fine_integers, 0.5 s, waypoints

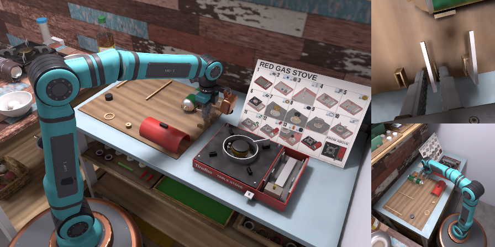R 672 -146 46, 0 0 -100, 98 18 0, 18. Camera -112 -799 830, 55 54 -64, 70 -71 0
67201,-14557,4587,-20144,-24091,-31,1797

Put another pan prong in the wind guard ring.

67186,-14571,4656,-20148,-24092,-28,0
